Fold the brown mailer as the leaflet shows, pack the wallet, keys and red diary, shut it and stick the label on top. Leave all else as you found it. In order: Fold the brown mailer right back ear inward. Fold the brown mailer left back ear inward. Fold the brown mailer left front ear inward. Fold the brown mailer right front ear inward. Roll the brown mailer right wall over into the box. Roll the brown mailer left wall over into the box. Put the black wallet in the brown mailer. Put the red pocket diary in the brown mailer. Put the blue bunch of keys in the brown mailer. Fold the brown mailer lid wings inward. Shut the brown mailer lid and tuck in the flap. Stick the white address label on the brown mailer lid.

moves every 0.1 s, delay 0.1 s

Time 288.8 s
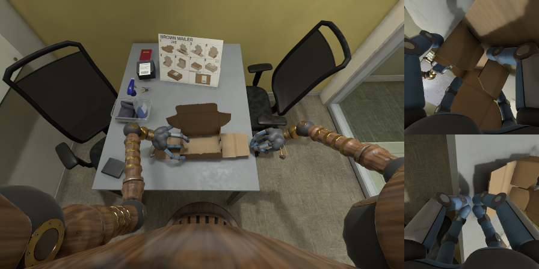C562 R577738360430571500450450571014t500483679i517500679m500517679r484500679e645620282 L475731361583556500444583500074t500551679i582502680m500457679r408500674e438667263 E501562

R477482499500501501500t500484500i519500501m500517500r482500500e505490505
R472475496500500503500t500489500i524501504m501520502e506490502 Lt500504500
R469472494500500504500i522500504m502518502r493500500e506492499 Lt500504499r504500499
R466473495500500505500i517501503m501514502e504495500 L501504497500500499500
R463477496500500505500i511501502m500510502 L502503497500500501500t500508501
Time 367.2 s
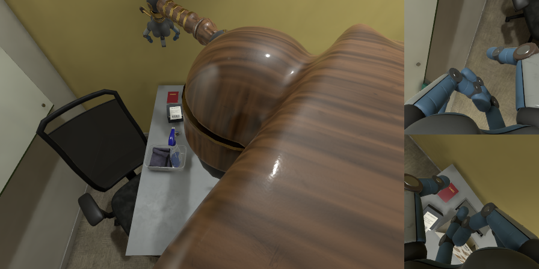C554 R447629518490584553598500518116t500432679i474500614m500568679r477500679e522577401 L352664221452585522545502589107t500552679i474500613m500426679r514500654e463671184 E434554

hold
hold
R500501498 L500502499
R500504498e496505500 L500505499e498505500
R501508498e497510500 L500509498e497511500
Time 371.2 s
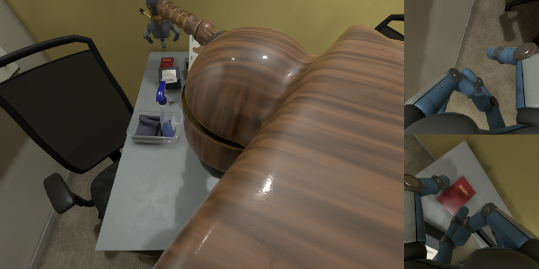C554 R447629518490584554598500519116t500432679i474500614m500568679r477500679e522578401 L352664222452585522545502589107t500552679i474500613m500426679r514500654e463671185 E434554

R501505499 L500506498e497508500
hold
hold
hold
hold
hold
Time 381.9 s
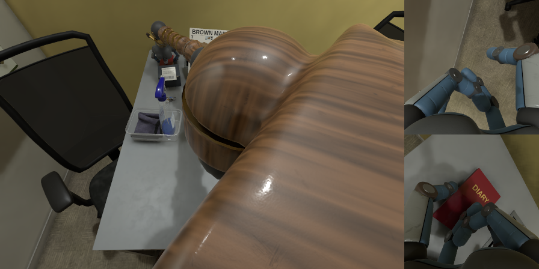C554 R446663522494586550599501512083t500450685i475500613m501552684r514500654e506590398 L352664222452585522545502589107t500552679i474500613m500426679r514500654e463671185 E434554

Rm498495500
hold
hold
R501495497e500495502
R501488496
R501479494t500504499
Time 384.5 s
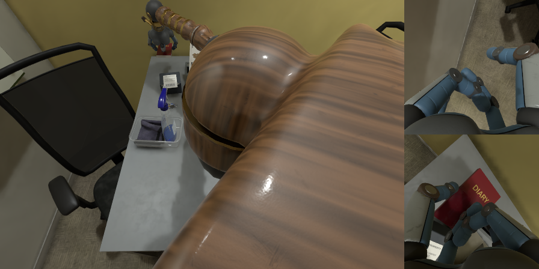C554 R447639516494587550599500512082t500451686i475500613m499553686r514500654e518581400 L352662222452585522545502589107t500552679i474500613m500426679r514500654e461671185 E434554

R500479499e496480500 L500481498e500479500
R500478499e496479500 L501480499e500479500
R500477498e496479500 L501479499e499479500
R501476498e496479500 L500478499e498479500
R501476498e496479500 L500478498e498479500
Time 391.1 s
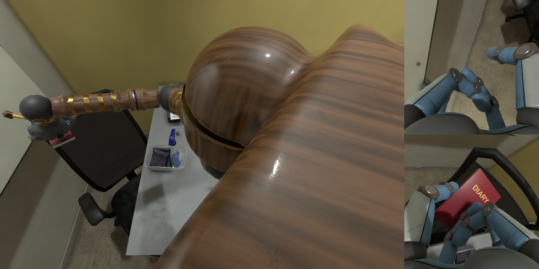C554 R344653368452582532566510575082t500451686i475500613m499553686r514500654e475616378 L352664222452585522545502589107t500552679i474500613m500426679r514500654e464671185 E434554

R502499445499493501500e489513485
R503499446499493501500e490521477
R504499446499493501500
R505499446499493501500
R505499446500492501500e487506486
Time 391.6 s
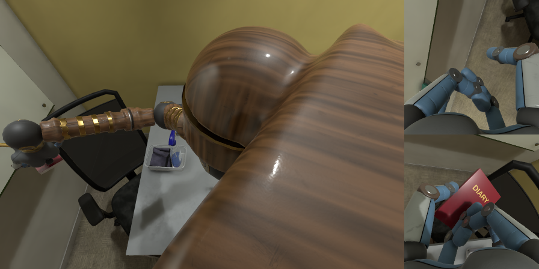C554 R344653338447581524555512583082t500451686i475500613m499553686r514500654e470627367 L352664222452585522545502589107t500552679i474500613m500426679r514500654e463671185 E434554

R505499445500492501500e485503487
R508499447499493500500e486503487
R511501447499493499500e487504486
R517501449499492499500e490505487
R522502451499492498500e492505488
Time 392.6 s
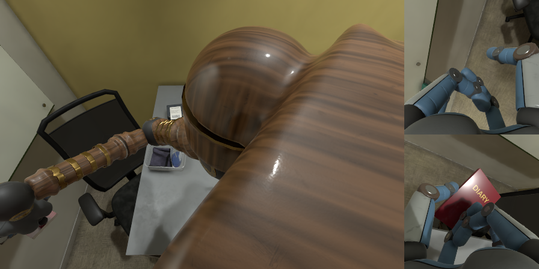C554 R361655283447584507531512594082t500451686i475500613m499553686r514500654e460633353 L352664222452585522545502589107t500552679i474500613m500426679r514500654e463671185 E434554

R532507457500493495500e492506484
R535511462500493494500e495507485
R538515467501493493500e499509486
R541520474502493493500e503510488
R543523478502493492500e507511491
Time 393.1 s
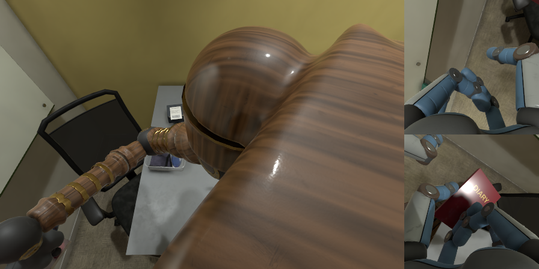C554 R379661261455590501518509598082t500451686i475500613m499553686r514500654e457637345 L352664222452585522545502589107t500552679i474500613m500426679r514500654e463671186 E434554

R543525481502493492500e508511492
R543526483503494491500e508511491
R543526483503494491500e508511490
R543525482503494491500e508511489
R544526482503494492500e508511489
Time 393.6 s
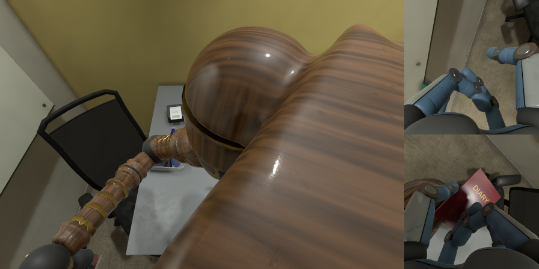C554 R403675250469595500507502600082t500451686i475500613m499553686r514500654e461643340 L352664222452585522545502589107t500552679i474500613m500426679r514500654e463671186 E434554

R541524483503494492500e507510489
R525514490e504506493
R509504497500499498500
hold
R500499501500500499500
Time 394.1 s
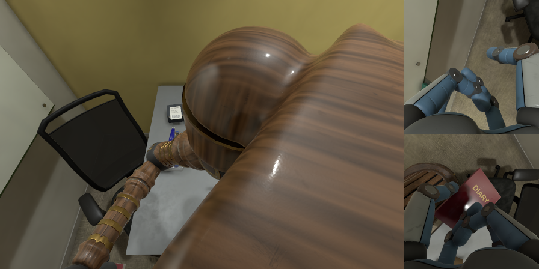C553 R419685243479598502499498600082t500451686i475500613m499553686r514500654e464647336 L352664222452585522545502589107t500552679i474500613m500426679r514500654e463671186 E434554

hold
hold
hold
hold
hold
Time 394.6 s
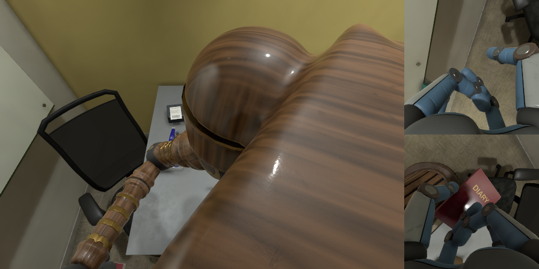C553 R419685244480598502499498600082t500451686i475500613m499553686r514500654e464647336 L352664222452585522545502589107t500552679i474500613m500426679r514500654e463671186 E434554

R502500501
hold
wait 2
B500500499
B499499494
B498498487
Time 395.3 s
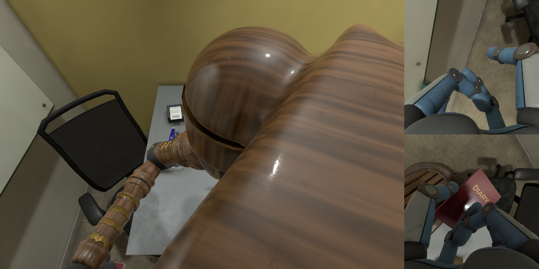C553 R419685244479598502499498600082t500451686i475500613m499553686r514500654e464648336 L352664222452585522545502589107t500552679i474500613m500426679r514500654e463671186 E434554

B497498479
B496497473
B495496466
B495495460
B494495454
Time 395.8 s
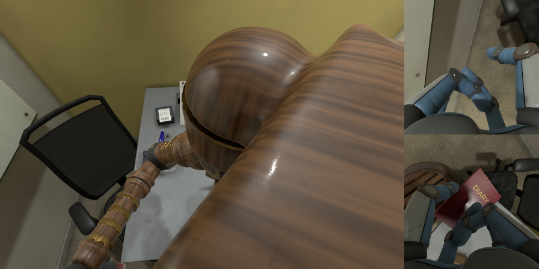C553 R419685244480598502499498600082t500451686i475500613m499553686r514500654e465648336 L352664222452585523545502589107t500552679i474500613m500426679r514500654e463671186 E434554

B493494449
B492494443
B491493438
B490493433
B490492429
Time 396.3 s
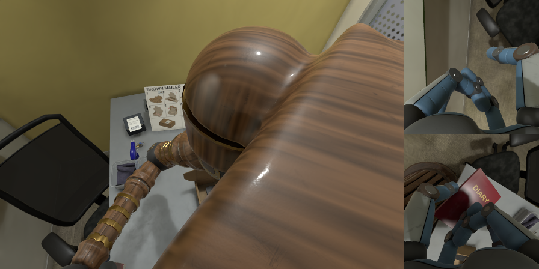C553 R419685244480598502499498600082t500451686i475500613m499553686r514500654e465648336 L352664222452585522545502589107t500552679i474500613m500426679r514500654e463671186 E434554

B489492426
B489492423
B488492420
B488491418
B488491417
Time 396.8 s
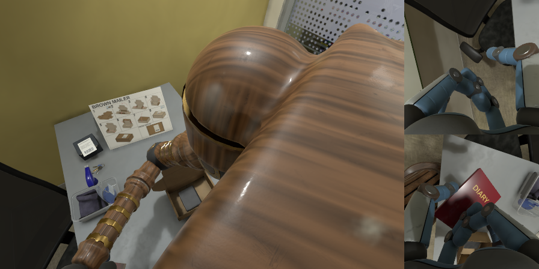C554 R419685244480598502499498600082t500451686i475500613m499553686r514500654e465648336 L352664222452585522545502589107t500552679i474500613m500426679r514500654e463671186 E434554

B488491416
B488491416
B488491417
B488491418
B488492419
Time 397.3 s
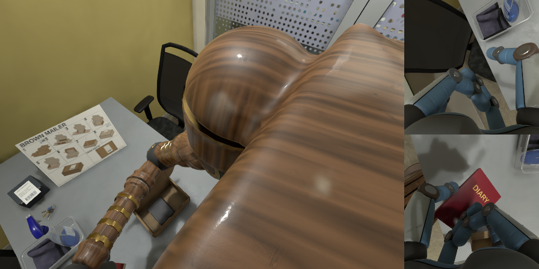C554 R419685244480598502499498600082t500451686i475500613m499553686r514500654e464648336 L352664222452585522545502589107t500552679i474500613m500426679r514500654e463671185 E434554

B489492421
B489492424
B490492428
B490493432
B491493435
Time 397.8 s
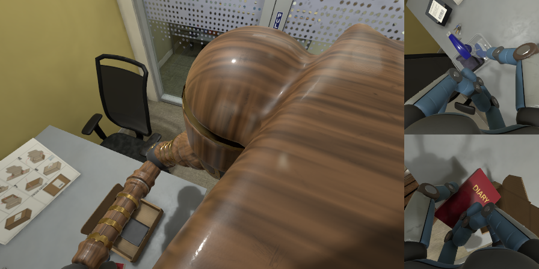C554 R419685244479598502499498600082t500451686i475500613m499553686r514500654e464648336 L352664222452585522545502589107t500552679i474500613m500426679r514500654e463671186 E434554

B492493440
B493494446
B493495451
B494495457
B495495463
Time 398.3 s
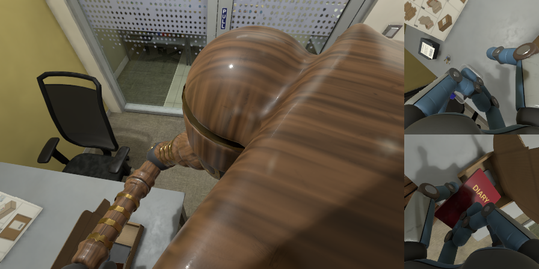C554 R419685244479598502499498600082t500451686i475500613m499553686r514500654e464648336 L352664222452585522545502589107t500552679i474500613m500426679r514500654e463671185 E434554

B496496470
B496498476
B497499483
B499499490
hold
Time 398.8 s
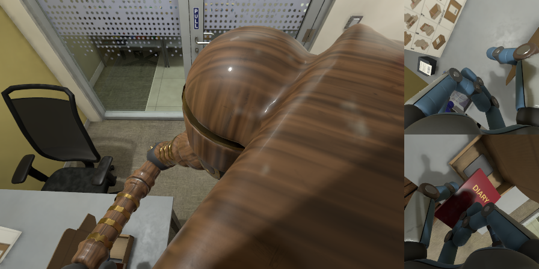C554 R419685244479598502499498600082t500451686i475500613m499553686r514500654e464648336 L352664222452585522545502589107t500552679i474500613m500426679r514500654e463671185 E434554

hold
hold
hold
hold
E503501
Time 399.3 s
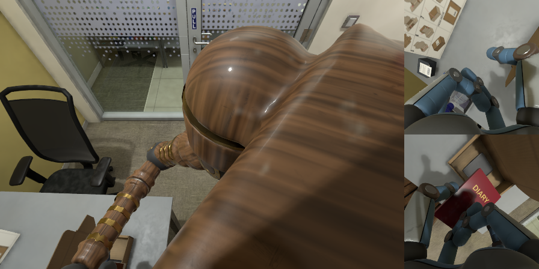C554 R419685244480598502499498600082t500451686i475500613m499553686r514500654e464648336 L352664222452585522545502589107t500552679i474500613m500426679r514500654e463671186 E434554

E516502
E540504
E570507
E600510
E625512
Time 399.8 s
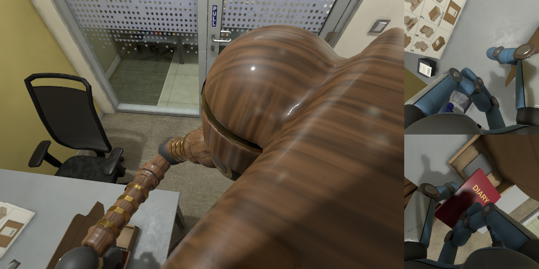C554 R421685255480598505513498599082t500451686i475500613m499553686r514500654e479647341 L352664243456585529557502582107t500552679i474500613m500426679r514500654e457670192 E442555

E645514
E658515
E664516
E662515
E652514
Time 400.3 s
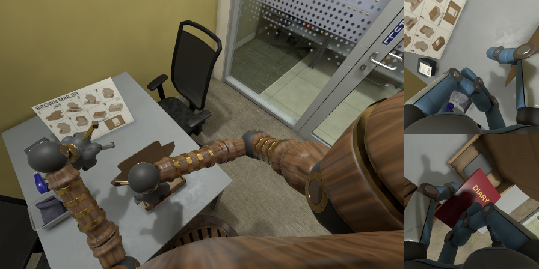C559 R460684306489598517578498562082t500451686i475500613m499553686r514500654e561646327 L402662346488585551598502519107t500552679i474500613m500426679r514500654e441669235 E486559

E635513
E611511
E583508
E551505
hold
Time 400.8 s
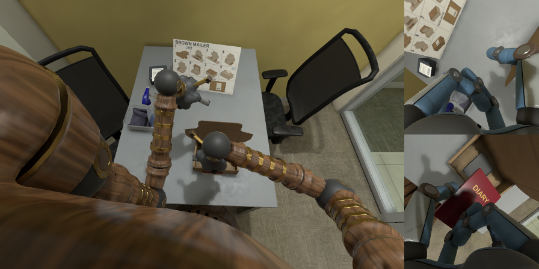C563 R517683317503598520600498497082t500451686i475500613m499553686r514500654e607645267 L498661385525585547587502451107t500552679i474500613m500426679r514500654e457668275 E527563

hold
hold
hold
hold
hold
R503515508
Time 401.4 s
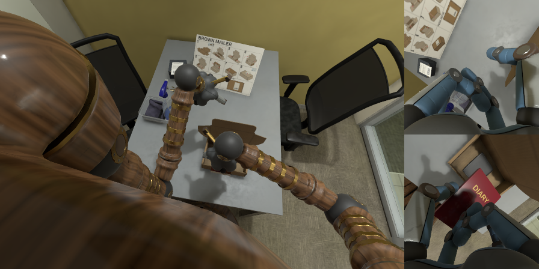C563 R524683315505598520599498488082t500451686i475500613m499553686r514500654e609645258 L511661384529585544582502443107t500552679i474500613m500426679r514500654e460668279 E532564

R506530518500499500500e505499497
R507536522e505498499
R506536521e503498499
R506535521501499500500e501499499
R506535521
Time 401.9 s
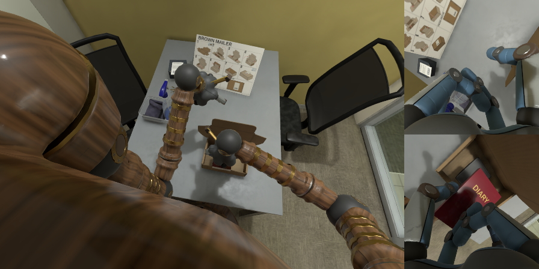C563 R527699325505598520599497489082t500451686i475500613m499553686r514500654e610645257 L511661384529585544582502443107t500552679i474500613m500426679r514500654e460668279 E532564

R506535519e498501501
R505534517501499500500e498501502
R503532511e497502500
R502530505e496504496
R500528501e496504495
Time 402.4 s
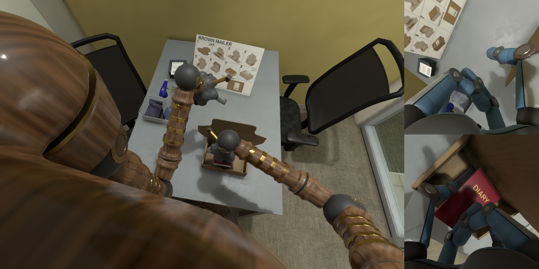C563 R530718335505598520599497490082t500451686i475500613m499553686r514500654e609645257 L511661384529585544582502443107t500552679i474500613m500426679r514500654e460668279 E532564

R500526499e496504496
R500523499e496504496
R500519499e496504497
R500515499e497502498
R500511499
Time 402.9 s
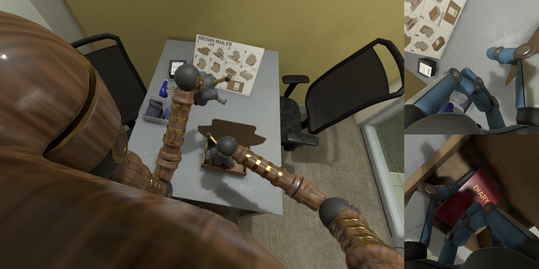C563 R530731335505598520599497490082t500451686i475500613m499553686r514500654e606648256 L511661384529585544582502443107t500552679i474500613m500426679r514500654e460668279 E532564

hold
hold
R500500499
hold
Rt500494499m500507500
Rt500495498m500504499
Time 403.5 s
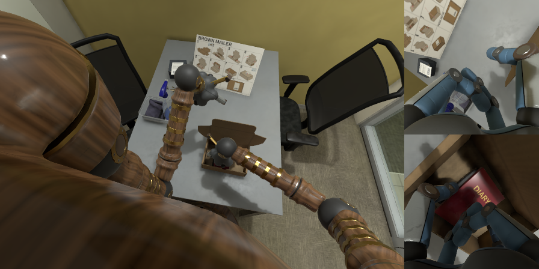C563 R530734335505598521599497490082t500451686i475500613m499553686r514500654e605648255 L511661384529585544582502443107t500552679i474500613m500426679r514500654e460668279 E532564

Rt500495498m500504499
Rt500494498m500504499
Rt500494498m500504499
Rt500494498m501504499
Rt500494498m501504499
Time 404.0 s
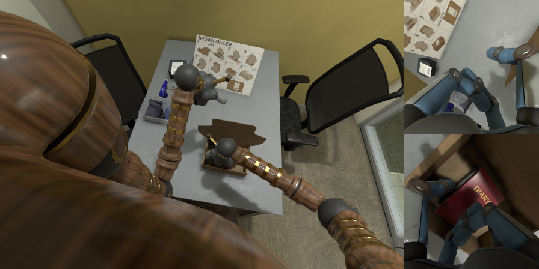C563 R530734335505598521599497490098t500442682i475500613m499559684r514500654e605648255 L511661384529585544582502443107t500552679i474500613m500426679r514500654e460668279 E532564

Rt500497498m500504499
Rt500500498m500504499
Rt500502498m500504498
Rt500502499m500504499
Rm500503498
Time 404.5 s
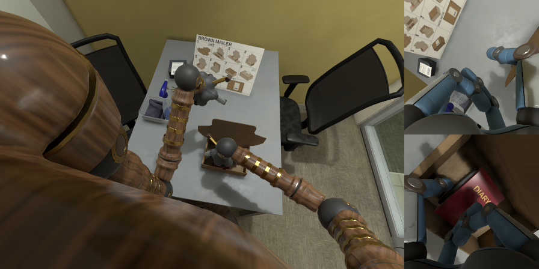C563 R530734335505598521599497490106t500439679i475500613m500565682r514500654e605648255 L511661384529585544582502443107t500552679i474500613m500426679r514500654e460668279 E532564

Rm500501499
R500497499m500497498
R500484499m500496498
R500470499e507495504
R500463498e509493506
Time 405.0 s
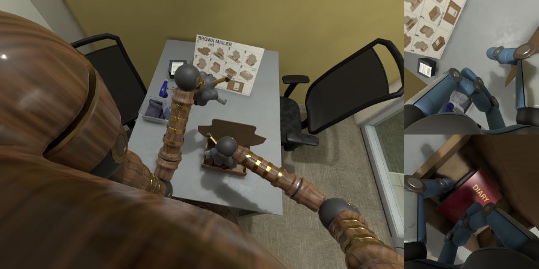C563 R530729335505598521599497490104t500440679i475500613m500563680r514500654e606648255 L511661384529585544582502443107t500552679i474500613m500426679r514500654e460668279 E532564

R499463495e508494505
R497465486499500500500e507496501
R495467477e507498496
R494469470e506499493
R493471466e505500493
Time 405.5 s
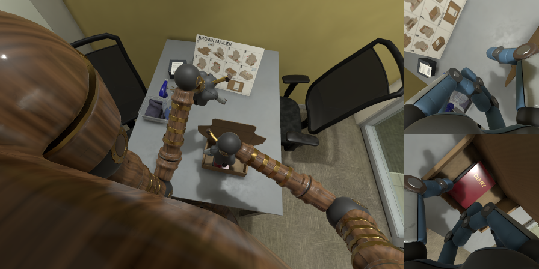C563 R528710328504598521599498490103t500440679i475500613m500563679r514500654e610645255 L511661384529585544582502443107t500552679i474500613m500426679r514500654e460668279 E532564

R492472465e504501494
R493475467e502502495
R496484479
R498495492
hold
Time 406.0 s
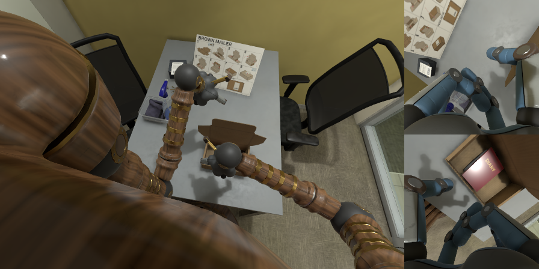C563 R525698314505598521599498490103t500440679i475500613m500563679r514500654e612646252 L511661385529585544582502443107t500552679i474500613m500426679r514500654e460668280 E532564

hold
Lt500497500i513500526m500526500r482500512
Lt500503500i561500561m500520500r435500525
Lt500509500i575500560m500509500r430500523
Lt500515500i569500535m500492500r449500512
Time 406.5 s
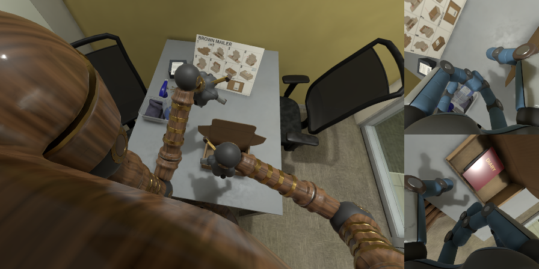C563 R525698314505598520599497490103t500440679i475500613m500563679r514500654e612646252 L511661384529585544582502443089t500553679i504500658m500444679r477500673e460668279 E532564

R500499499 Lt500516500i543500511m500485500r467500502
Lt500517500i533500503m500483500r474500500
Lt500517500i529500501m500482500r476500500
Lt500517500i526500500m500482500r479500500
Lt500516499i522500499m500482499r481500499
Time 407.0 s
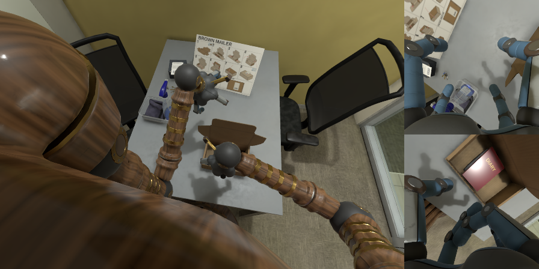C563 R525698314505598520599497490103t500440679i475500613m500563679r514500654e612646252 L511661384529585544582502443138t500580679i576500679m500422680r422500679e460668279 E532564

Lt500513500i513500500m500488500r488500500
Lt500470501i481500501m500519501r519500501
Lt500483505i490500503m500511503r510500503
Lt500485505i493500504m500508504r508500504
Lt500488504i493500503m500507503r507500503
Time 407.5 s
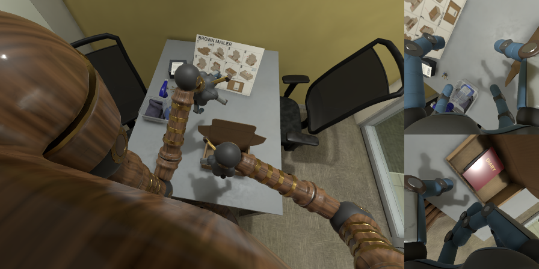C563 R525698314505598520599497490103t500440679i475500613m500563679r514500654e612646252 L511661384529585544582502443132t500572684i580500682m500421682r420500682e460668279 E532564

Lt500482502i491500503m500510503r509500503
Lt500478500i488500502m500512502r512500502
Lt500478498i488500501m500512501r512501501
Lt500478497i487500501m500513501r513501501
Lt500478496i487500500m500513500r513500500
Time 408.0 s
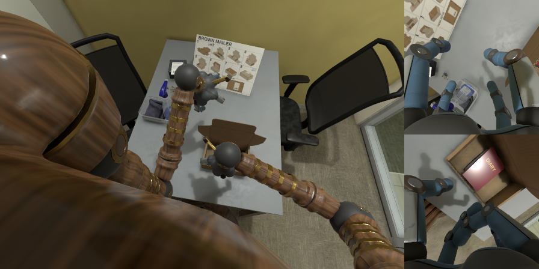C563 R525698314505598520599497490103t500440679i475500613m500563679r514500654e612646252 L511661384529585544582502443087t500542685i566500685m500435685r435500685e460668279 E532564

Lt500479495i487500500m500513500r513500500
Li487500499m500513499r513500499
Li487500499m500513499r513500499
Li488500499m500513499r513500499
Lt500499500i488500499m500513499r512500499
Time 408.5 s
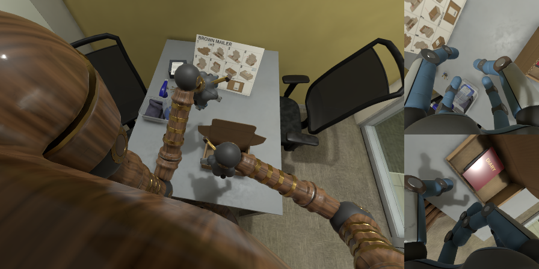C563 R525698314505598520599497490103t500440679i475500613m500563679r514500654e612646252 L511661384529585544582502443043t500518679i546500685m500455685r454500685e460668279 E532564

Li488500499m500513498r513500498
L501499499i487500498m500514497r513500498
Li487500497m500514496r513500497
Li486500496m500514496r513500496
L500499498i488500496r511500496
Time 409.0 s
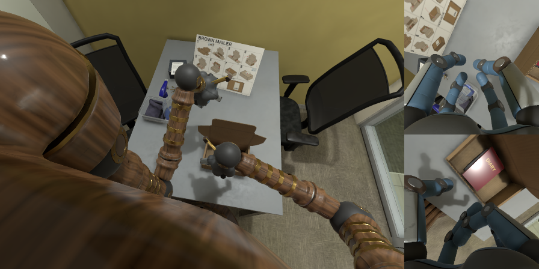C563 R525698314505598520599497490103t500440679i475500613m500563679r514500654e612646252 L512661385529585544582502443022t500518679i527500682m500476681r474500682e460668280 E532564

Lr507500498
R504498497500498500500 L498502502500501501500
R521492490501491500500 L489511517498503507500
R538485483501485501500e551470485 L480520532497506512500
R546483480500482501500e560460480 L477524538496507515500
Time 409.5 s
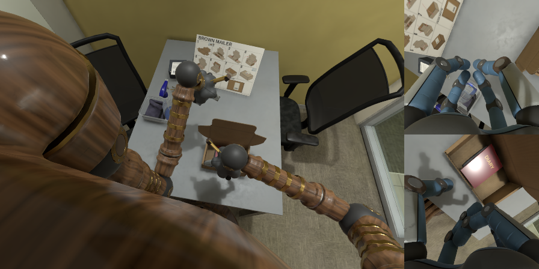C563 R531696312503598522600497499103t500440679i475500613m500563679r514500654e618643251 L509665390524587542580506440015t500518679i517500679m500483679r483500679e461668283 E532564

R547483479500481501500e557457475 L476525538496507515500
R545483478500481500500e555454472 L476524537497507515500
R545483479500481500500e551449470 L475524537497507515500
R546483482500482500500e547445467 L475523537497507515500
R547483486500482501500e541442466 L476524537497507515500
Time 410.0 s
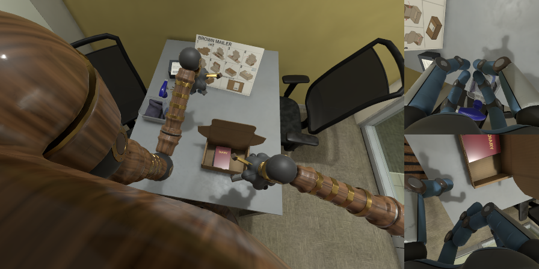C563 R555687301494597523594498534103t500440679i475500613m500563679r514500654e647620236 L494679411504594533567523429015t500518679i517500679m500483679r483500679e460665301 E532564

R547483490499481501500e537439467 L476525538497507515500
R548482495500481501500e531436469 L476525538497507514500
R550482501500482501500e524435475 L476525538497507514500
R551483505500482500500e519436480 L476525538497507515500
R551483509500482500500 L476525538497507515500
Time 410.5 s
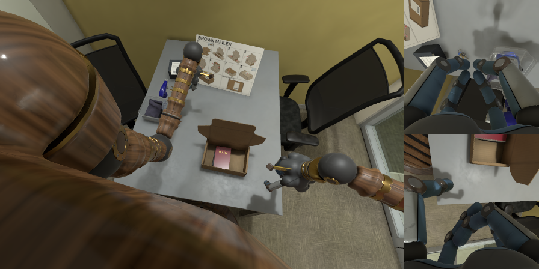C563 R581677298486597520577498564103t500440679i475500613m500563679r514500654e665586218 L481694432481594527549533419015t500517679i517500679m500483679r483500679e458660318 E532564

R550483511501482501500 L476525537498507515500
R550482512501482501500 L476525537498507514500
R550483512501481501500 L476525537497508514500
R551483512501481500500 L476525538497508515500
R550483511500482500500 L479523534498507513500
